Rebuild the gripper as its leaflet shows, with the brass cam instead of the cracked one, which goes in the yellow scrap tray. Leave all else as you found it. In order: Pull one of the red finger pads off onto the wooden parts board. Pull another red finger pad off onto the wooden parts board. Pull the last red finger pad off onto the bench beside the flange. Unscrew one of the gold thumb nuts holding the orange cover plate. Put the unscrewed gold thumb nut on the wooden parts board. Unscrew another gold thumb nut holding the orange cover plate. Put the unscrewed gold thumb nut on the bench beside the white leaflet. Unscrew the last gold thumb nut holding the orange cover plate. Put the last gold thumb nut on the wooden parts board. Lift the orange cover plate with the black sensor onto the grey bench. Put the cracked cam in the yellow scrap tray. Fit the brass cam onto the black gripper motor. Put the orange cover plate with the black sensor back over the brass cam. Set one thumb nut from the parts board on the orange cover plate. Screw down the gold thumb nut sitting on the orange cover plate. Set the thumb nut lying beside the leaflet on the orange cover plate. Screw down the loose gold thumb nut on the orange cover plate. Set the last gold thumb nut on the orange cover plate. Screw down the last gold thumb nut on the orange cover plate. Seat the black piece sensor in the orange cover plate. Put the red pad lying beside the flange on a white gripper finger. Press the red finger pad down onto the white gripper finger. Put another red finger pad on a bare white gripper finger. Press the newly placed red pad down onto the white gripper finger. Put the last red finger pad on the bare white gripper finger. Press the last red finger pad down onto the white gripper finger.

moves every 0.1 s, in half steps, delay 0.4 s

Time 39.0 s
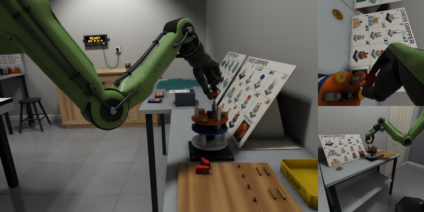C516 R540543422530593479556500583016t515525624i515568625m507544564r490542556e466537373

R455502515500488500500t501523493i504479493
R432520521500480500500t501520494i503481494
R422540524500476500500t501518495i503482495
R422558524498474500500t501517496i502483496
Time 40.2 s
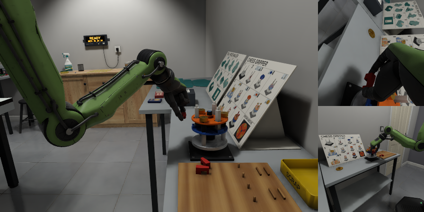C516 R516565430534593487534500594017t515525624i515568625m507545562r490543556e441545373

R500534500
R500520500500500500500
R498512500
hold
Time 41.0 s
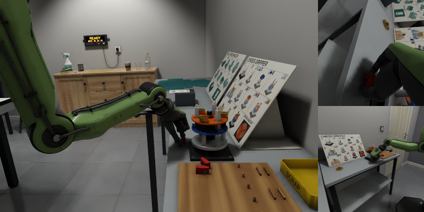C516 R515586430534593487536500593017t515524624i515568625m507545562r490543556e435547369

Rt500504499i500497499
Rt500499500i500501500
Rt500498500i500502500
Rt500497500i500503500
Rt500496500i500504500
Rt500494500i500506500m500499505r500498504
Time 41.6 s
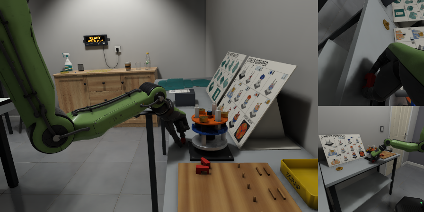C516 R515586430534593487536500593018t515524624i515568625m507545562r490543556e435547369

Rt500496500m500499506r500499505
Rm500500506r500499506
Rm499500506r500499506
R500498500m499499505r500499505
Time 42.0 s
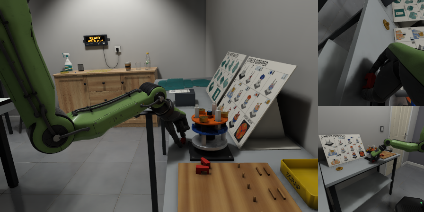C516 R515586430534593487536500593024t514520624i515573625m507545562r490543556e435547369

R500486500m500499505r500499504
R500472500
R500456502
R500442500500498500500
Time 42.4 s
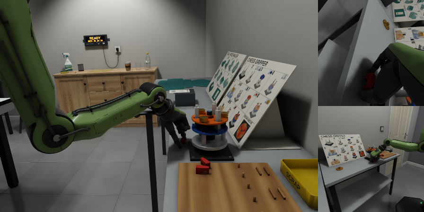C516 R515586430534593487536500593028t514517624i515576625m506544570r490541563e435547369

R500418500
R500400500500496500500
R502390500
R506392496
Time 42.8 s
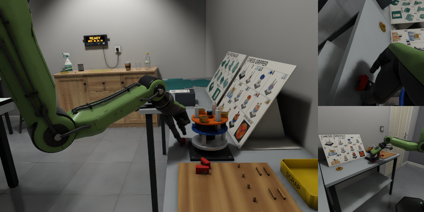C516 R515577430534593487535500594028t514517624i515577625m507544574r490540566e436546370

R519406491500504502500
R531426486500512502500
R533452486506522506500
R531472486511530509500
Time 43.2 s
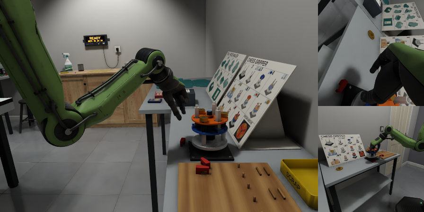C516 R516555430535593488534499594028t514517624i515577625m507544574r490540566e442544375

R529484486513534511500
R531486486513534511500
R533490484513534511500
R537492483513534511500
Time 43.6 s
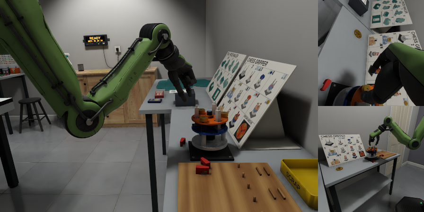C516 R521545428530595487544498590028t514517624i515577625m507544574r490540566e451542377

R538494481511534511500
R540494481511534509500
R540496481511534509500
R540496481511534509500
